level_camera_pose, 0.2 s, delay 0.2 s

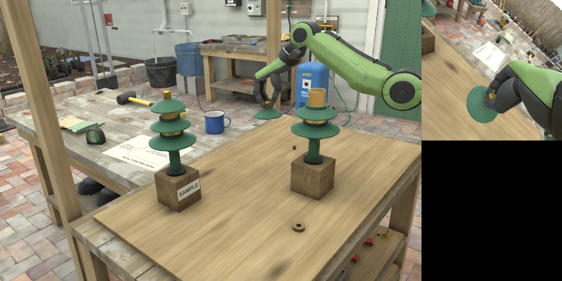R 149 338 1025, 1 100 -1, -87 2 50, 9, tips 15 36 124, 21 60 125, 3 60 125, -12 55 122. Base. Camera 546, -3 40 92, 100 7 0
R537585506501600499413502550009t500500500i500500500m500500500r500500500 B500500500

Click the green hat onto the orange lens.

R537561505501600499415502552000t502521492i499486494m501493497r500499500
